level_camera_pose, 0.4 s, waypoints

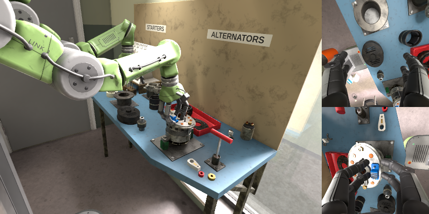R 69 348 634, 18 98 11, -80 21 -57, 25, tips 18 -21 147, 18 20 146, -18 21 146, -18 -19 146. L -159 306 942, 0 100 -1, 96 0 26, 126, tips 18 73 147, 18 -74 147, -18 -74 146, -18 74 147. Base. Camera 500, 2 43 90, 100 -4 0
R517587408518598511420521443025t500500500i500500500m500500500r500500500 L460576486500600499596500526126t500500500i500500500m500500500r500500500 B500500500

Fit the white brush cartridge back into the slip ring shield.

R518584408518598511420521443026i500501500m500501500r500498500 Lm500500501
